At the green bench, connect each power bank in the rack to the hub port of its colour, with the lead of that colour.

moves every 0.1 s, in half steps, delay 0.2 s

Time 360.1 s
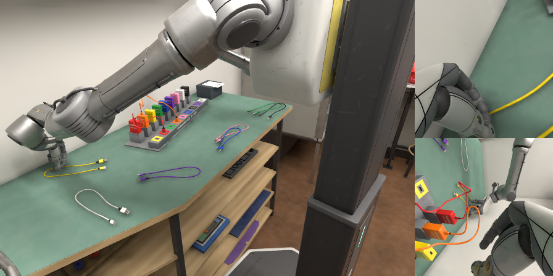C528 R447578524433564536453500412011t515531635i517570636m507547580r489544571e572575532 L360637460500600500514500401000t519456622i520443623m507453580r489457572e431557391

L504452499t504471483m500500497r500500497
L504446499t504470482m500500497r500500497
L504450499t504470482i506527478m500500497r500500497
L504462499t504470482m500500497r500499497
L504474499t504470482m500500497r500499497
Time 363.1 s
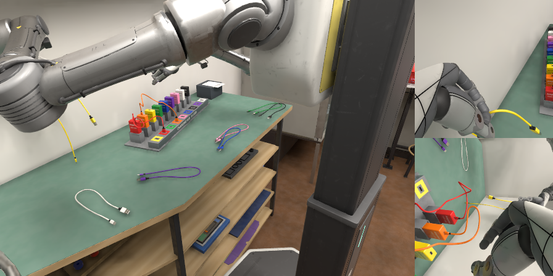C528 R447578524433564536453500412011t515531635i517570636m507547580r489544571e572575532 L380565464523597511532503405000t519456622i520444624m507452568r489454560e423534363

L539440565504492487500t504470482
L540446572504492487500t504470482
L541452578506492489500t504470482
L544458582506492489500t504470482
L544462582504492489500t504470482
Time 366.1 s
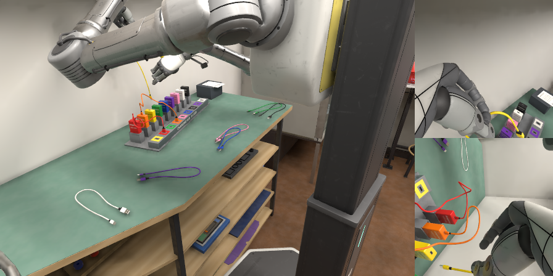C528 R447578524433564536453500412011t515531635i517570636m507547580r489544571e572575532 L433531531549582531554500416000t519455622i520444624m507452568r489454560e425532414

Lt504470482
Lt504470482
Lt504470482
Lt504470482
Lt504470482
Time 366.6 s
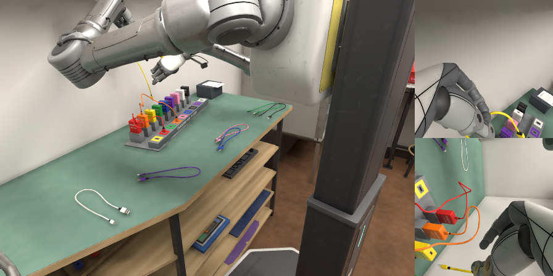C528 R447578524433564536453500412011t515531635i517570636m507547580r489544571e572575531 L433532531549582531554500416000t519455622i520444624m507452568r489454560e425532414

Lt504470482
Lt504470482
Lt504470482
Lt504470482
Lt504470482
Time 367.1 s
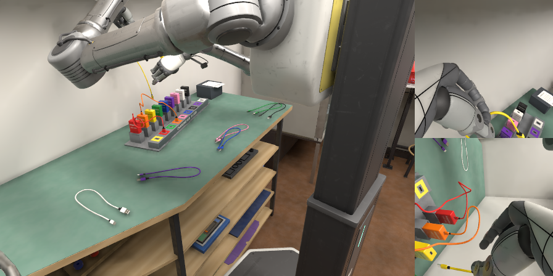C528 R447578524433564536453500412011t515531635i517570636m507547580r489544571e572575531 L433532531549582531554500416000t519455622i520444624m507452568r489454560e425532414

Lt504470482
Lt504470482
Lt504470482
Lt504470482
R500502500500500498500 Lt504470482
R498512502501500496500 Lt504470482
R493526507502502489500 Lt504470482
R486542514503502483500 Lt504470482
R481548517503502481500 L502498498t504470482
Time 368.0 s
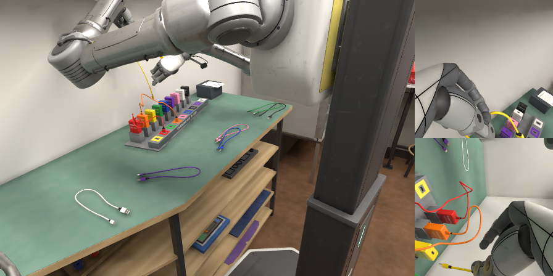C528 R447578524433565536453501412011t515531635i517570636m507547580r489544571e571575532 L433532531549582531554500416000t519455622i520444624m507452568r489454560e425532414

R481550519503504483500 Lt504470482
R481542517502502488500 Lt504470482
R480530515501500492500 Lt504470482
R482518513 Lt504470482
R487510508 Lt504470482
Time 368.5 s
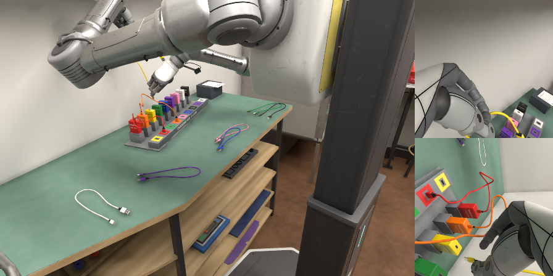C528 R442591529444573540451510413011t515531635i517570636m507547580r489544571e564572532 L433532531549582531554500416000t519455622i520444624m507452568r489454560e425532414

R495504505 Lt504470482
Lt504470482
R502498500 Lt504470482
Lt504470482
Lt504470482
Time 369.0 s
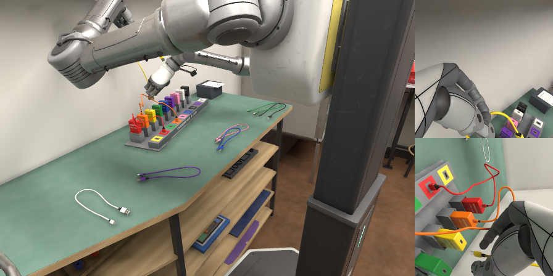C528 R438596532446574540452512413011t515531635i517570636m507547580r489544571e561570532 L433532531549582531554500416000t519455622i520444624m507452568r489454560e425532414

R504498497502500502500 Lt504470482
R508496497503500504500 Lt504470482
R508496499501500504500t501504500i500496500 Lt504470482
R506496499t501506500i500494500 Lt504470482
Ri500494500 Lt504470482
Rt501505500i501494500 Lt504470482
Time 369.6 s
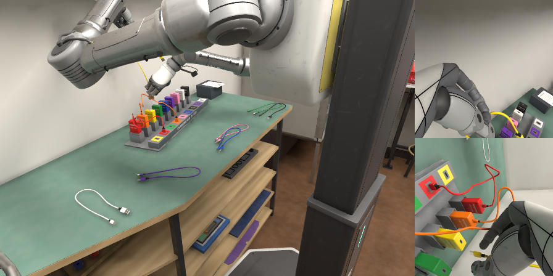C528 R439595532445573540452512413010t515531635i517570636m507547580r489544571e562571532 L433532531549582531554500416000t519455622i520444624m507452568r489454560e425532414

Rt501505500i501494500 Lt504470482
Rt501505500i501494500 Lt504470482
Rt501505500i501494500 Lt504470482
Rt501507498i501492497 Lt504470482
Rt502521491i504478490m500500497r500500497 Lt504470482
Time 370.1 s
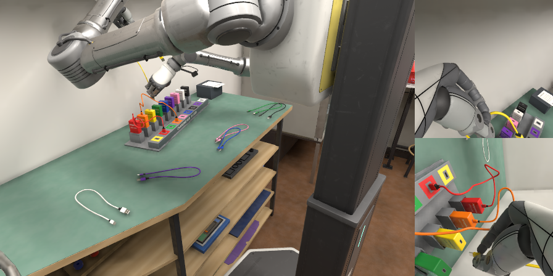C528 R439595532445573540452511413000t517540635i518560636m507547580r489544571e562571532 L433532531549582531554500416000t519455622i520444624m507452568r489454560e425532414

Rt504534483i506467481 Lt504470482
R500500498t505538479i508464478m500500496r500500497 L502500498t504470482
R497504496495498497500t505537480i508464478m500500497r500500497 L503502495t504470482
R491510495491496493500t505537480m500500497r500500497 L499508492t504470482
R485516492486492488500t505536480m500500497r500500497 L490516489t504470482
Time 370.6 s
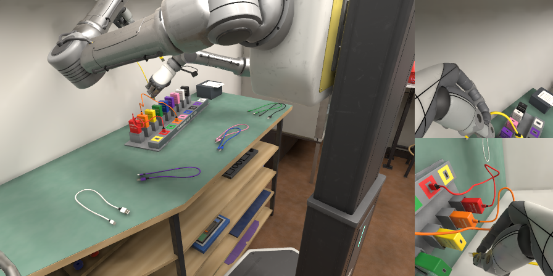C528 R439595532445573540452511413000t517542634i518557635m507547577r489544568e562571532 L433532531549582531554500416000t519455622i520444624m507452568r489454560e425532414

R482522491484490486500t505536480m500500497r500501497 L484522486t504470482
R480522489481490485500t505537480i508463478m500500497r500501497 L482526487t504470482
R484518490484492486500t505537481m500500497r500501497 L486520488t504470482e498504488
R491510493489494492500t505537481m500500497 L492514491t504470482
R497504496493496495500t505537481m500501497r500501498 L499506494t504470482
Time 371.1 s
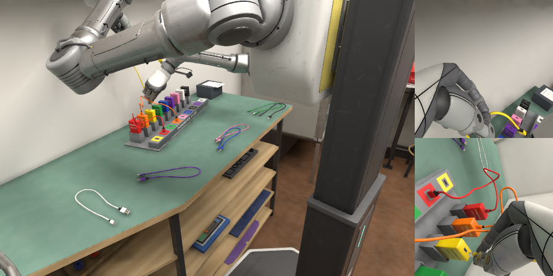C528 R435601529451583526459504409000t517543634i518557635m507547572r489545563e554566532 L429537528549582531554500416000t519455622i520444624m507452568r489454560e425535411

Rt505537481 Lt504470482
Rt505537480m500501498r500501499 Lt504470482
R502498500t505537480 Lt504470482
Rt505537480 L502498500t504470482
Rt505537480 Lt504470482
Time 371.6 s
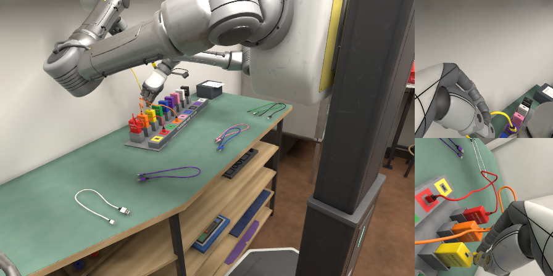C528 R433603528454587519462500408000t517543634i518558635m507548569r489546561e550563531 L428539527549582531554500416000t519455622i520444624m507452568r489454560e424535409

R504500499498500500500t505537480 Lt504470482
R506504501486498502500t505537480 L506500497t504470482
R506506501476498504500t505537480 L506504497t504470482
R502504502482498503500t505537480 L504504499t504470482
R500504502492500501500t505537480 L500502502t504470482
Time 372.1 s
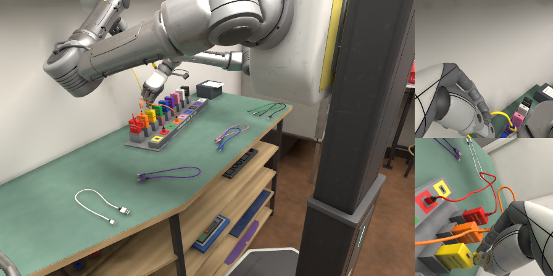C528 R433604528453587515462496407000t517543634i518558635m507548568r489546560e550563531 L428539527549582531554500416000t519455622i520444624m507452568r489454560e424535408

R498502500t505537480 Lt504470482
R498500500t505537481 L500500500t504470482
R496502501t505537481 L498500500t504470482
R496502503t505537480 Lt504470482
R500502502503498508500t505537480 L500498500t504470482
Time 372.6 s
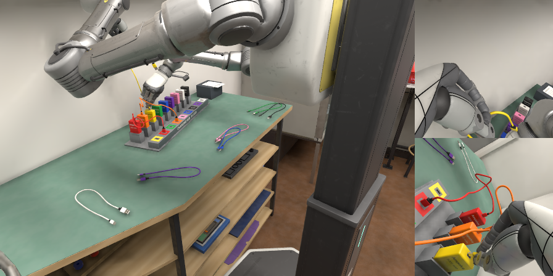C528 R433605528452587508463488408000t517543634i518558635m507548568r489546560e549563531 L427540527549582531554500416000t519455622i520444624m507452568r489454560e424536409

R502504500507496515500t505537480 Lt504470482
R506504499507496517500t505537481 Lt504470482
R510504496507498519500t505537481 L504498499t504470482
R508506497509498521500t505537481 L506498499t504470482
R508506499509496521500t505537480 L506500497t504470482
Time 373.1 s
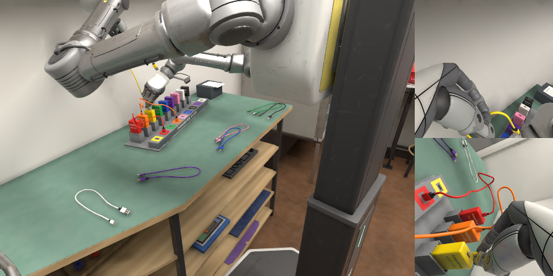C528 R432605529445583509466488407000t517543634i518558635m507548568r489546560e551565530 L427541527549582531554500416000t519455622i520444624m507452568r489454560e424536409

R510508498508494521500t505537480 L506502497t504470482
R510510498507492519500t505537480 L506502497t504470482
R508512499505496515500t505537481 Lt504470482
R506512497504502510500t505537481 L502502500t504470482
Rt505537481 L502502500t504470482
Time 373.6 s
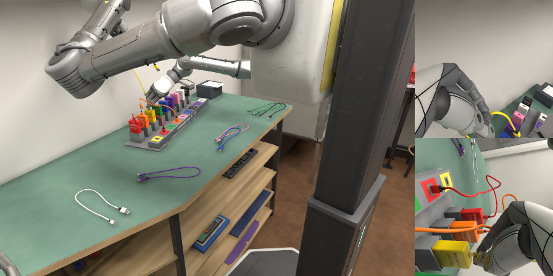C528 R434605528428569512473489404000t517543634i518558636m507548568r489546560e559572529 L428541527549582531554500416000t519455622i520444624m507452568r489454560e425536408

R500510500500502500500t505537480 Lt504470482
Rt505537480 Lt504470482
Rt505537481 Lt504470482
Rt505537481 Lt504470482
Rt505537481 Lt504470482
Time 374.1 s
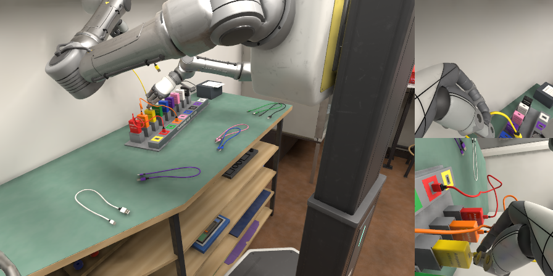C528 R434606528426566514472489405000t517543634i518558635m507548568r489546560e561574528 L428541527549582531554500416000t519455622i520444624m507452568r489454560e425537408

Rt505537481 L500500500t504470482
Rt505537480 L498500500t504470482
Rt505537480 Lt504470482
Rt505537481 Lt504470482
Rt505537481 Lt504470482
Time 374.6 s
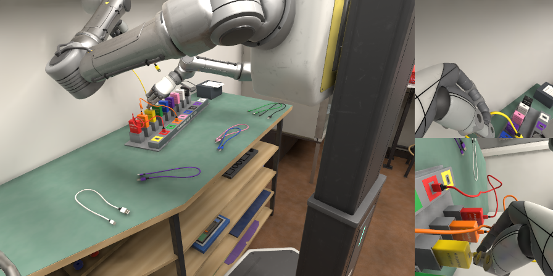C528 R434606528426566514472489405000t517543634i518558635m507548568r489546560e561574528 L428542527549582531554500416000t519455622i520444624m507452568r489454560e425537408

Rt505537481 Lt504470482
R502506498500504500500t505537480 Lt504470482
R502502498500510500500t505537480 L502494498t504470482
R500496498499510494500t505537481 L502490498t504470482
R498490500495504485500t505537480 L502488500t504470482
R496484501492502477500t505537480 L502490500t504470482
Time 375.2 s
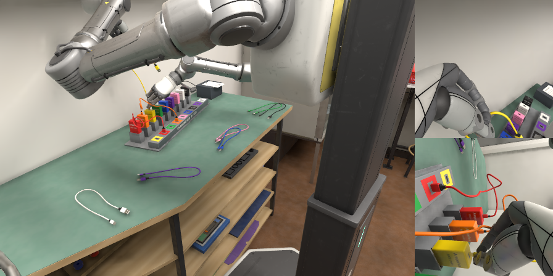C528 R434606528427566516469489406000t517543634i518558635m507548568r489546560e562575527 L428541527549582531554500416000t519455622i520444624m507452568r489454560e425536408

R498484500490500475500t505537480 L502492498t504470482
R500486498490500475500t505537480 L504492497t504470482
R500488500490500475500t505537480 L504492499t504470482
R500490500493500481500t505537480 L504494499t504470482
R502494500496500490500t505537480 Lt504470482
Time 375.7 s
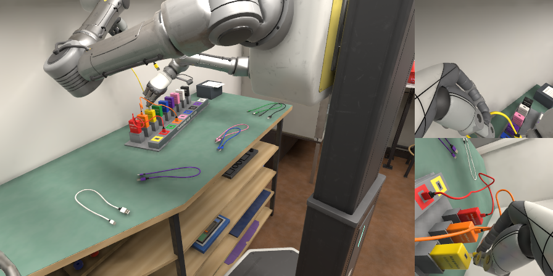C528 R433604528442580512465488407000t517543634i518558636m507548568r489546560e555568530 L428539527549582531554500416000t519455622i520444624m507452568r489454560e424535409

Rt505537480 Lt504470482
Rt505537480 Lt504470482
Rt505537480 Lt504470482
Rt505537480 Lt504470482
Rt505537480 Lt504470482
Rt505537480 L504498497t504470482
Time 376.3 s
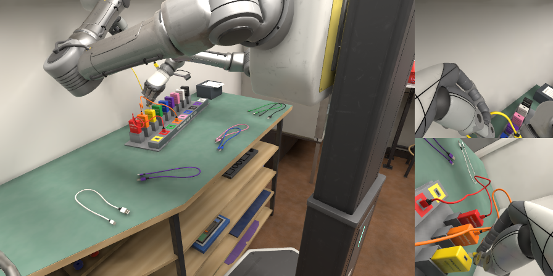C528 R434603528449586509463488408000t517543634i518558636m507548568r489546560e551565531 L428539527549582531554500416000t519455622i520444624m507452568r489454560e424535409

Rt505537480 Lt504470482
Rt505537480 Lt504470482
Rt505537480 L504498499t504470482
Rt505537480 Lt504470482
Rt505537480 Lt504470482
R500504500497496496500t505537480 L502502500t504470482
R500510502493490493500t505537480 L502506500t504470482
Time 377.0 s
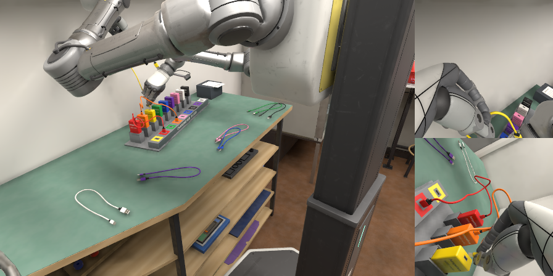C528 R434603528449586509464488408000t517543634i518558636m507548568r489546560e551565531 L428539527549582531554500416000t519455622i520444624m507452568r489454560e424535409

R498508502t505537480 L500506500t504470482
R498504500t505537480 L500504500t504470482
R498500500t505537480 L500500500t504470482
R500500502t505537480 L500498500t504470482
R498500500t505537480 L500498500t504470482
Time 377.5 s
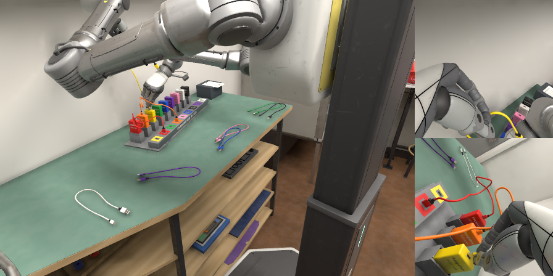C528 R433605528451587504467486407000t517543634i518558636m507548568r489546560e548562531 L427541527549582531554500416000t519455622i520444624m507452568r489454560e424536409

R496502501t505537480 L500500500t504470482
R500502500503498506500t505537480 L500498500t504470482
R504502499506496513500t505537480 L500498500t504470482
R506502499507496519500t505537480 L504498499t504470482
R508504499507498519500t505537481 Lt504470482
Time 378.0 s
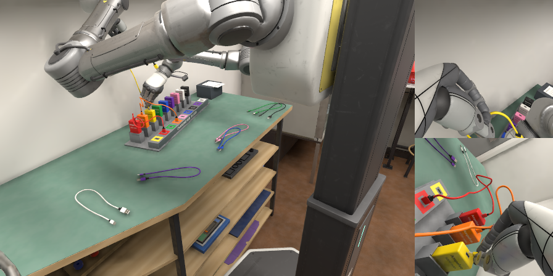C528 R432605529449586505469487406000t517543634i518558636m507548568r489546560e547562530 L427541528549582531554500416000t519455622i520444624m507452568r489454560e424536409

R510504496507498519500t505537480 L506498499t504470482
R510504496508498521500t505537480 L506500499t504470482
R510506498508494521500t505537480 L506502497t504470482
R510508498508490521500t505537480 L506502497t504470482
R508510499505496515500t505537480 L506502497t504470482
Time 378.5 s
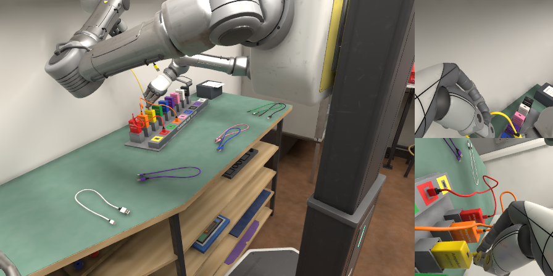C528 R433605528434575509474488404000t517543634i518558636m507548568r489546560e554568529 L427541527549582531554500416000t519455622i520444624m507452568r489454560e425536409

R506512497502504510500t505537481 L504502499t504470482
Rt505537481 L502502500t504470482
Rt505537481 Lt504470482
Rt505537480 Lt504470482
R502508500t505537480 Lt504470482
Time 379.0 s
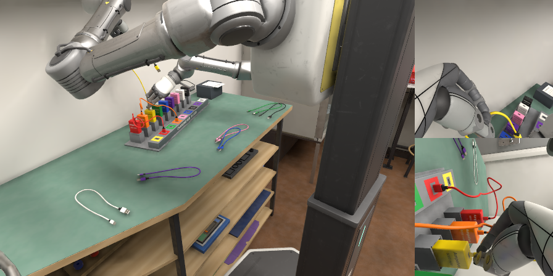C528 R434606528426567510476488404000t517543634i518558636m507548568r489546560e559573528 L428542527549582531554500416000t519455622i520444624m507452568r489454560e425537408

Rt505537480 Lt504470482
Rt505537480 Lt504470482
R502506498502504500500t505537480 L502496500t504470482
R502500498502510500500t505537480 L502492498t504470482
R502494498497510494500t505537480 L502490498t504470482
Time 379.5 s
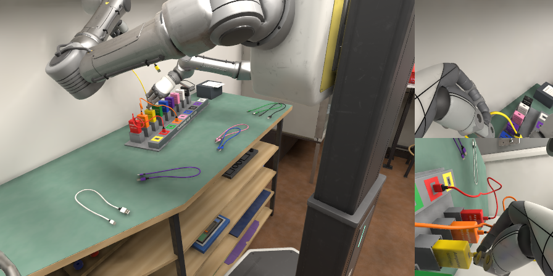C528 R434606528426567510476488404000t517543634i518558636m507548568r489546560e559573528 L428542527549582531554500416000t519455622i520444624m507452568r489454560e425537408

R500488500493504485500t505537480 L502490500t504470482
R498484500492500477500t505537480 L502490500t504470482
R498486500490500475500t505537480 L502490498t504470482
R498486500490500475500t505537480 L504492497t504470482
R498486500490500475500t505537480 L504492499t504470482
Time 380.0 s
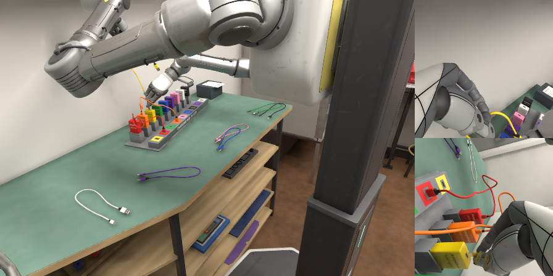C528 R433604528436576510470488405000t517543634i518558636m507548568r489546560e557571529 L428540527549582531554500416000t519455622i520444624m507452568r489454560e424536409

R500490498493500481500t505537480 Lt504470482
R502496498496500490500t505537480 Lt504470482
Rt505537480 Lt504470482
R504498499t505537480 Lt504470482
Rt505537480 Lt504470482
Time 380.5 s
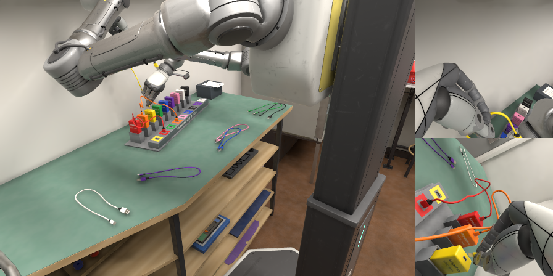C528 R433603528449586505468486406000t517543634i518558636m507548568r489546560e549563531 L428539527549582531554500416000t519455622i520444624m507452568r489454560e424535409

R504502499502504498500t505537480 L504500497t504470482
R506508497503510493500t505537480 L506506497t504470482
R506510497501510494500t505537480 L506506499t504470482
R502506500500506498500t505537480 L504504501t504470482
R498502500t505537480 L500500502t504470482
R496500503t505537480 L498500500t504470482
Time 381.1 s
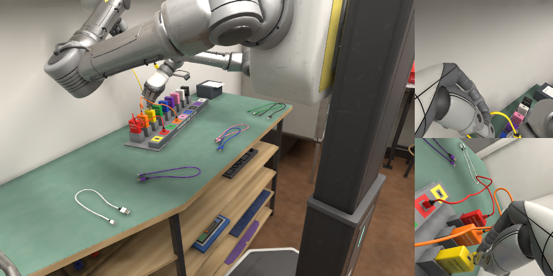C528 R434605528453588508463489408000t517543634i518558636m507548568r489546560e550564531 L428540527549582531554500416000t519455622i520444624m507452568r489454560e424536409

R496500503t505537480 Lt504470482
R498500500t505537480 L498500500t504470482
R500498500503498504500t505537480 Lt504470482
R502498500506498511500t505537480 Lt504470482
R506500499507498517500t505537480 Lt504470482
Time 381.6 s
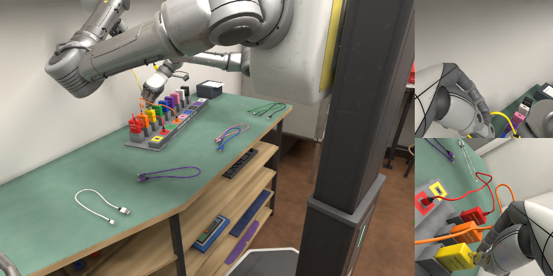C528 R433605529453588509462488408000t517543634i518558636m507548568r489546560e549564530 L427541528549582531554500416000t519455622i520444624m507452568r489454560e425536409

R508500499507496519500t505537480 Lt504470482
R510502496507496519500t505537480 L506498497t504470482
R510502496507498519500t505537480 L506500497t504470482
R510504496507496519500t505537480 L506500497t504470482
R510506496508490521500t505537480 L506500499t504470482
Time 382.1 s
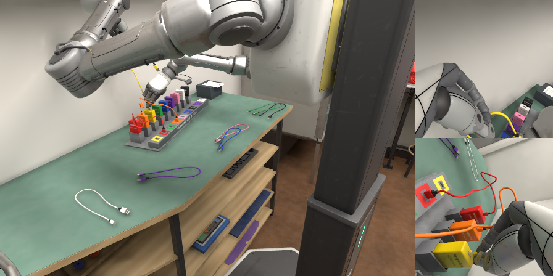C528 R433605529440579512466489406000t517543634i518558636m507548568r489546560e554569529 L428541528549582531554500416000t519455622i520444624m507452568r489454560e425536409

R510508496505492519500t505537480 L506502499t504470482
R508510497502502512500t505537480 L506504499t504470482
R506508497503506506500t505537480 L504502497t504470482
R504508497t505537480 Lt504470482
Rt505537480 Lt504470482
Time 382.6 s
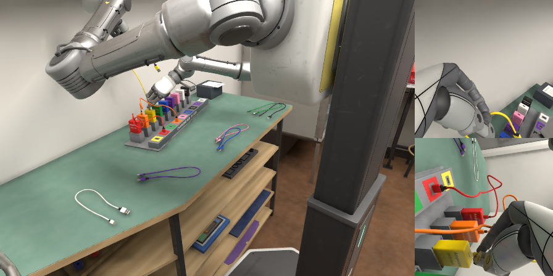C528 R434606528428568513472489405000t517543634i518558636m507548568r489546560e561574528 L428541527549582531554500416000t519455622i520444624m507452568r489454560e425537409

Rt505537480 Lt504470482
Rt505537480 Lt504470482
R502506500500502498500t505537480 L502496500t504470482
R504500497500508500500t505537480 L504492499t504470482
R502494498497510494500t505537480 L502490500t504470482
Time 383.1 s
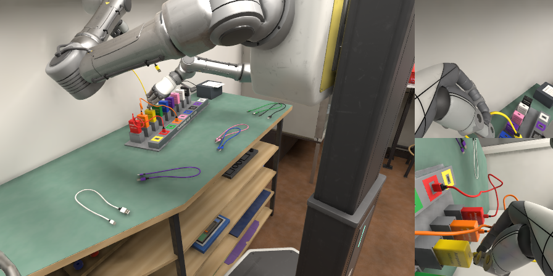C528 R434606528427566516470490405000t517543634i518558636m507548568r489546560e562575527 L429542527549582531554500416000t519455622i520444624m507452568r489454560e425537408

R498488498493506485500t505537480 L502490500t504470482
R496484501490502477500t505537480 L502490498t504470482
R498484500490500475500t505537480 L502490498t504470482
R500488498490500475500t505537480 Lt504470482
R500488500490500473500t505537480 L504492499t504470482
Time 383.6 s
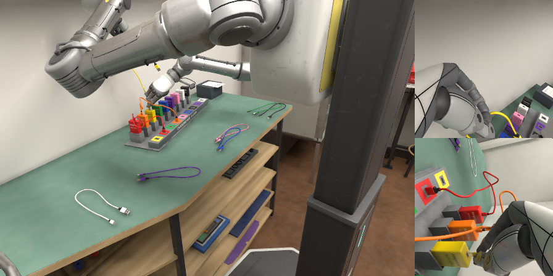C528 R434604528435574517464489407000t517543634i518558636m507548568r489546560e559573528 L428540527549582531554500416000t519455622i520444624m507452568r489454560e424536409

R500490500492500479500t505537480 Lt504470482
R502494500496500490500t505537480 Lt504470482
R502496498t505537480 Lt504470482
Rt505537480 Lt504470482
Rt505537480 Lt504470482
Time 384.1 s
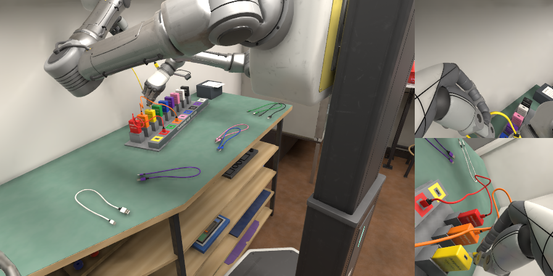C528 R434603528450586510462489408000t517543634i518558636m507548568r489546560e552566531 L428539527549582531554500416000t519455622i520444624m507452568r489454560e424535409

Rt505537480 Lt504470482
R504500499500498502500t505537480 L504498497t504470482
R512502498497488507500t505537480 L510500496t504470482
R522504496495480509500t505537480 L513502494t504470482
R523508494497484507500t505537480 L515504495t504470482
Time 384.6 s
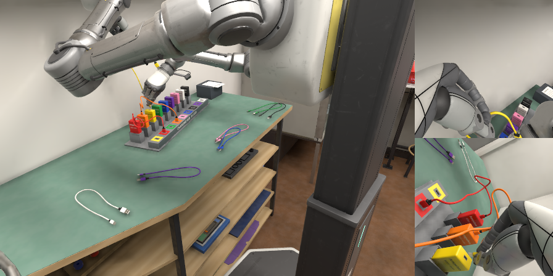C528 R434603528449586510463489408000t517543634i518558636m507548568r489546560e552566531 L428539527549582531554500416000t519455622i520444624m507452568r489454560e424535409

R515508495t505537480 L512504496t504470482
R500504500t505537480 L502502500t504470482
R485500505t505537480 L490500504t504470482
R477498508t505537480 L485500505t504470482
R477498510t505537480 L483498505t504470482
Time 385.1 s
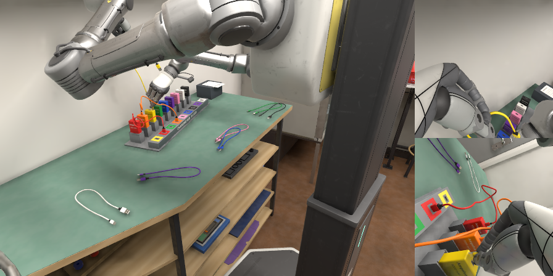C528 R437605527445583503473485405000t517543634i518558636m507548568r489546560e554566531 L430540526549582531554500416000t519455622i520444624m507452568r489454560e425537408

R479496508t505537480 L487496506t504470482
R485496505t505537480 L490496504t504470482
R500496500t505537480 L502496500t504470482
R515494493t505537480 L512496496t504470482
R519496493497500494500t505537480 L515498493t504470482
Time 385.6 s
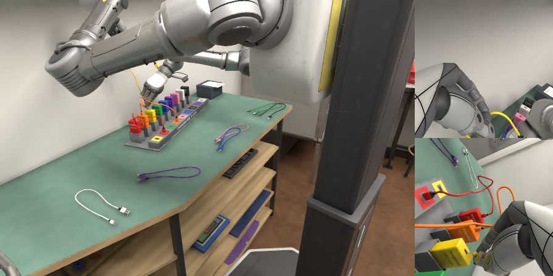C528 R431605530445584503473485405000t517543634i518558636m507548568r489546560e546562530 L426540528549582530554499416000t519455622i520444624m507452568r489454560e425535410

R515498495496500487500t505537480 L515500493t504470482
R508500497496500490500t505537480 Lt504470482
R500502498t505537480 L500502500t504470482
R498502500t505537480 L498500502t504470482
R498500502t505537480 L500500502t504470482
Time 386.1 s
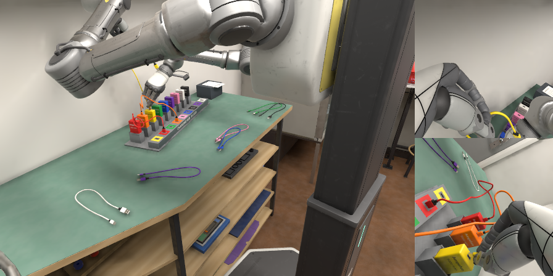C528 R434604529450587501472485405000t517543634i518558636m507548568r489546560e547562530 L428540527549582531554500416000t519455622i520444624m507452568r489454560e425536409

R498500502t505537480 L500498500t504470482
R496502501t505537480 L498498500t504470482
R498502500503500508500t505537480 Lt504470482
R502502500506498513500t505537480 Lt504470482
R508504499507496517500t505537480 L504498499t504470482
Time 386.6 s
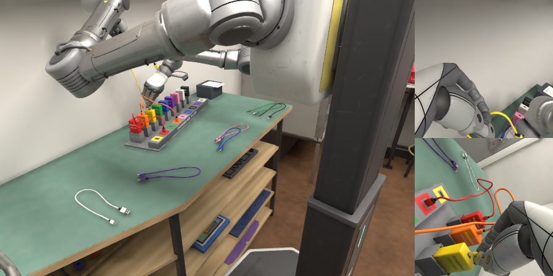C528 R432605529450587500472484405000t517543634i518558636m507548568r489546560e545561530 L427541528549582531554500416000t519455622i520444624m507452568r489454560e425536409

R510504498508496521500t505537480 L506498499t504470482
R510504496508498521500t505537480 L506500497t504470482
R508506497507498519500t505537480 L506500497t504470482
R510506498508492521500t505537480 L506500497t504470482
R510508498508490521500t505537480 L506502497t504470482
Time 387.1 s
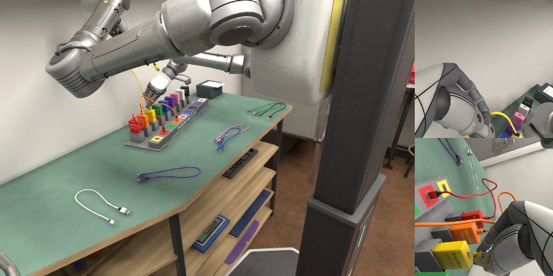C528 R433605529438579504476486404000t517543634i518558636m507548568r489546560e552567529 L427541528549582531554500416000t519455622i520444624m507452568r489454560e425536409

R508510497505496515500t505537480 L506502497t504470482
R505510495504504510500t505537480 L504502499t504470482
Rt505537480 L502502500t504470482
R502508498t505537480 Lt504470482
Rt505537480 Lt504470482
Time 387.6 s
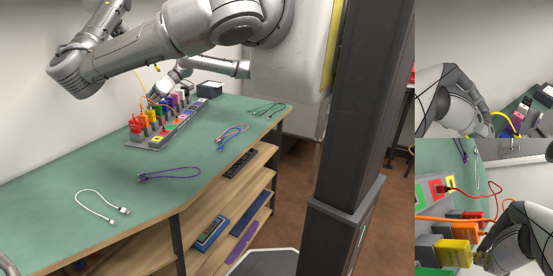C528 R434606528426567506482489402000t517543634i518558636m507548568r489546560e558572528 L428541527549582531554500416000t519455622i520444624m507452568r489454560e425537409

Rt505537480 Lt504470482
Rt505537480 Lt504470482
R504504497500506500500t505537480 L502494498t504470482
R503498495500510498500t505537480 L502490498t504470482
R502490498496508490500t505537480 L502488500t504470482
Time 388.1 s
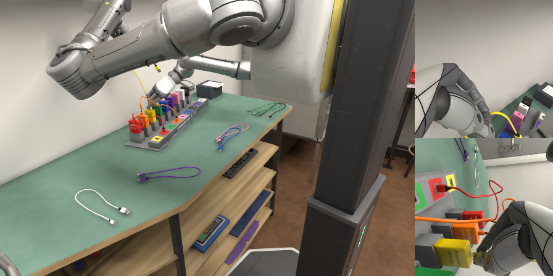C528 R434606528425566507481489402000t517543634i518558636m507548568r489546560e558572528 L428542527549582531554500416000t519455622i520444624m507452568r489454560e425537409

R498486500493504481500t505537480 L502490500t504470482
R496484501490500475500t505537480 L502492500t504470482
R498486498490500475500t505537480 L502492498t504470482
R500486498490500475500t505537480 L504492497t504470482
R500488500490500475500t505537480 L504492497t504470482
